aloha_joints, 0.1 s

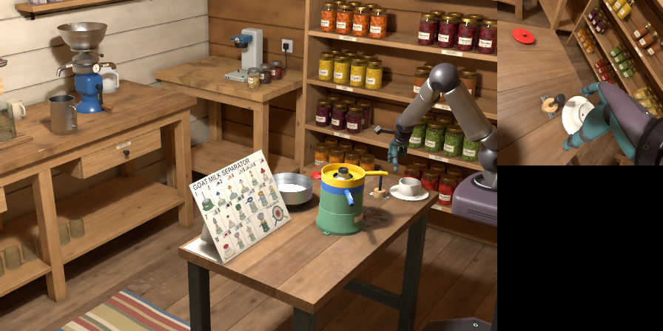R joints -33 37 -50 116 9 17 42, 490 -122 158, -5 7 -100, 55 -83 -9, 96, tips 15 -12 123, 24 105 124, 6 106 125, -10 40 66, -22 39 60. Torso joints 684. Base. Camera -487 2166 1178, 56 -73 -39, -80 -60 0
[-0.569, 0.643, -0.868, 2.029, 0.161, 0.289, 0.741, 1.00, 0.015, -0.012, 0.123, 0.024, 0.105, 0.124, 0.006, 0.106, 0.125, -0.010, 0.040, 0.066, -0.022, 0.039, 0.060, 0.684, 0.000, 0.000, 0.000]

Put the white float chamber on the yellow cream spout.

[-0.402, 0.715, -0.805, 2.092, 0.190, 0.103, 0.725, 1.00, 0.015, -0.012, 0.122, 0.024, 0.106, 0.124, 0.007, 0.107, 0.125, -0.010, 0.041, 0.066, -0.021, 0.039, 0.060, 0.684, 0.000, 0.000, 0.000]
